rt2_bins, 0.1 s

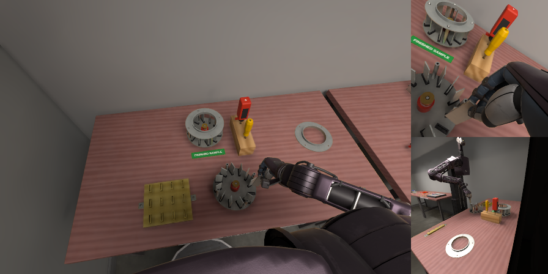R 311 -262 189, -4 18 -98, 97 -24 -8, 0, tips 12 34 104, 20 45 105, 5 44 105, -9 36 47, -18 35 43. Base. Head -14 56. Camera 118 -20 797, 54 -13 -83, -23 -97 0

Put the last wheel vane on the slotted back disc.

0 128 128 114 128 128 128 254 128 128 128 128 128 128 128 128 128 128 128 128 128 128 128 128 128 128 128 128
